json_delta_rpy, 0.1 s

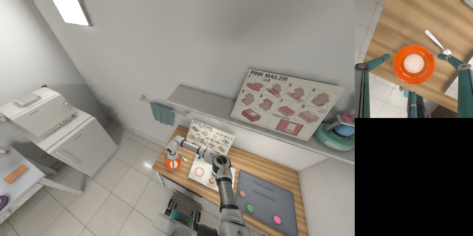R 439 219 65, -1 -1 -100, -10 -100 1, 152, tips 0 -82 200, 71 41 199, -71 41 200. Base. Camera 55 29 1164, 62 24 -75, 36 -93 0

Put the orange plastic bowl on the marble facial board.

{"arm": {"position": {"x": -0.5, "y": -0.2, "z": -0.1}, "rotation": {"roll": 0.3, "pitch": 0.0, "yaw": 0.4}}}
